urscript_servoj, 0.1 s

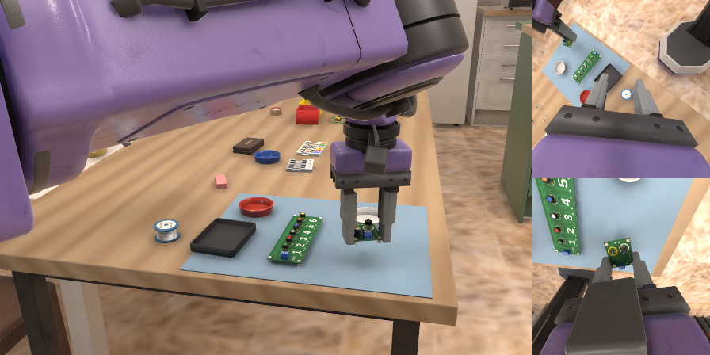R joints 92 28 63 47 84 87 144, 655 -301 54, 0 0 -100, 44 -90 0, 39. L joints 108 0 30 40 39 -95 71, 615 19 184, -25 -58 -78, -59 73 -35, 45. Torso joints 741. Camera 30 -427 376, 86 37 -36, 39 -92 -3
servoj([1.6105, 0.4952, 1.1036, 0.8267, 1.4742, 1.5140, 2.5118]) # right
rq_move(149) # right
servoj([1.8847, 0.0073, 0.5219, 0.6980, 0.6743, -1.6623, 1.2412]) # left
rq_move(133) # left
set_torso([0.741])

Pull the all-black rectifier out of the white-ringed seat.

servoj([1.6325, 0.4553, 1.1036, 0.8569, 1.4692, 1.5272, 2.3727]) # right
rq_move(183) # right
servoj([1.8223, 0.0603, 0.5665, 0.6915, 0.7517, -1.6318, 1.2776]) # left
rq_move(137) # left
